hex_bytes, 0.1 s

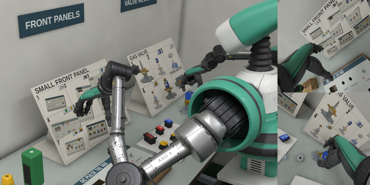R 265 653 1507, 0 100 0, -82 0 57, 34, tips 15 13 124, 15 80 126, 7 44 74, -10 40 65, -22 40 59. L -115 569 1060, 0 100 0, 78 0 -62, 96, tips 15 12 123, 21 -106 124, 4 -106 125, -13 -107 122, -28 -104 102. Base. Camera 779, 2 41 91, 100 -4 0

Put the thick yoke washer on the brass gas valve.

8997AD8CD7F28097E9A6B800800800800800800800800800800800800800800800800800800800800800000800800800800800800800800800800800800800800800800800800
